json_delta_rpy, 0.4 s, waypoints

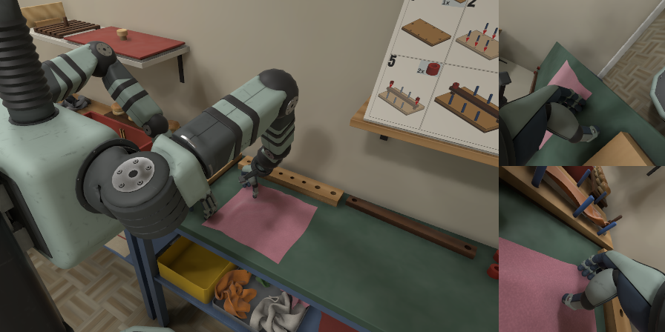R 537 -95 14, -2 -4 -100, 51 86 -4, 48, tips 13 9 104, 18 70 106, 3 68 105, -10 70 102. L 368 -26 12, -1 -1 -100, -3 100 -1, 42, tips 13 -13 104, 18 -70 105, 3 -65 104, -11 -70 102. Base. Camera -160 -537 694, 69 44 -58, 55 -84 2

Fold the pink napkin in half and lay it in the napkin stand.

{"right": {"position": {"x": 1.3, "y": -0.8, "z": 4.1}, "rotation": {"roll": 0.5, "pitch": 0.0, "yaw": 1.0}, "grip": 0.64, "thumb": {"thumb_x": 0.1, "thumb_y": -0.1, "thumb_z": 0.0}, "index": {"index_x": 0.3, "index_y": 3.3, "index_z": 0.1}, "middle": {"middle_x": 0.0, "middle_y": 4.0, "middle_z": 0.0}, "ring": {"ring_x": 0.0, "ring_y": -0.2, "ring_z": 0.0}}, "left": {"position": {"x": -0.1, "y": -1.1, "z": 5.2}, "rotation": {"roll": 0.1, "pitch": 0.1, "yaw": 0.0}, "grip": 0.67, "thumb": {"thumb_x": 0.0, "thumb_y": 8.7, "thumb_z": 0.1}, "index": {"index_x": 0.0, "index_y": -0.2, "index_z": 0.0}, "middle": {"middle_x": 0.0, "middle_y": -6.1, "middle_z": 0.3}, "ring": {"ring_x": 0.0, "ring_y": 0.2, "ring_z": 0.0}}, "base": {"forward": 0.0, "left": 0.2, "turn_left": 0.0}}
